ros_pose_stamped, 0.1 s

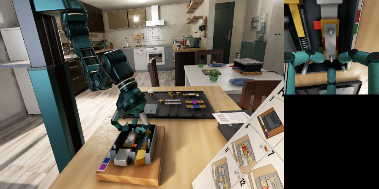R 380 -439 854, -6 13 -99, -74 66 13, 30, tips 0 -24 136, 20 12 136, -20 11 136. Base. Camera 440 -939 1154, -4 94 -33, 100 1 -7
pose: {position: {x: 0.3795, y: -0.4395, z: 0.8541}, orientation: {x: 0.408, y: -0.910, z: -0.071, w: 0.003}}
gripper: {position: 0.0301}
thumb: {thumb_x: 0.0000, thumb_y: -0.0241, thumb_z: 0.1362}
index: {index_x: 0.0202, index_y: 0.0117, index_z: 0.1363}
middle: {middle_x: -0.0195, middle_y: 0.0113, middle_z: 0.1358}
base: {forward: 0.0000, left: 0.0000, turn_left: 0.000}

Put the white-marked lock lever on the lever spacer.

pose: {position: {x: 0.3795, y: -0.4396, z: 0.8689}, orientation: {x: 0.408, y: -0.910, z: -0.071, w: 0.003}}
gripper: {position: 0.0302}
thumb: {thumb_x: 0.0000, thumb_y: -0.0240, thumb_z: 0.1363}
index: {index_x: 0.0201, index_y: 0.0115, index_z: 0.1363}
middle: {middle_x: -0.0203, middle_y: 0.0113, middle_z: 0.1363}
